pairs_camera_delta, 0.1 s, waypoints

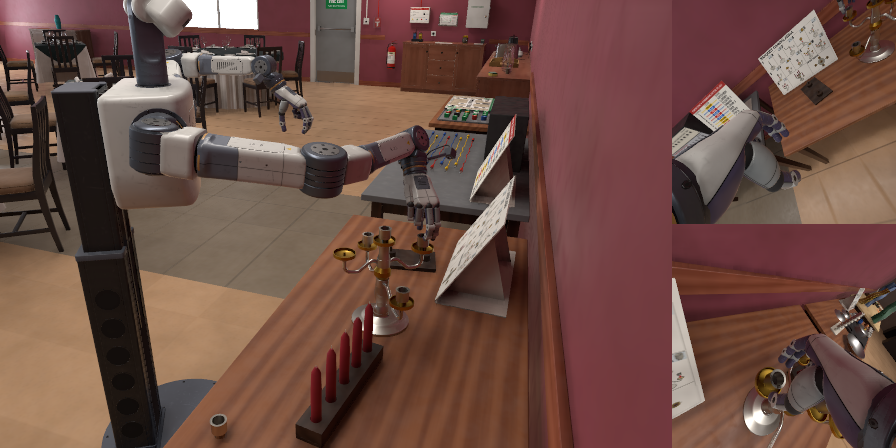R 219 15 1264, -2 92 40, 20 39 -90, 47, tips 15 16 125, 24 78 125, 6 78 125, -9 40 66, -22 39 59. L -140 -319 1714, -2 92 40, -97 -11 21, 55, tips 15 -12 125, 24 -82 125, 6 -82 126, -10 -40 66, -21 -39 59. Base. Camera 769, 2 -92 -40

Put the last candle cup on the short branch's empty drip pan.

R: position x=+1 y=-16 z=-7 rotation rx=-0.1 ry=+0.0 rz=+0.1 grip=+1 thumb thumb_x=+0 thumb_y=+0 thumb_z=+0 index index_x=+0 index_y=+0 index_z=+1 middle middle_x=+0 middle_y=+0 middle_z=+0 ring ring_x=+0 ring_y=+0 ring_z=+0 little little_x=+0 little_y=+0 little_z=+0 | L: position x=+0 y=+0 z=-1 rotation rx=-0.1 ry=+0.5 rz=+0.2 grip=+1 thumb thumb_x=+0 thumb_y=+0 thumb_z=+0 ring ring_x=+0 ring_y=+0 ring_z=+0 little little_x=+0 little_y=+0 little_z=-2 | base forward=+0 left=+0 turn_left=+0.0
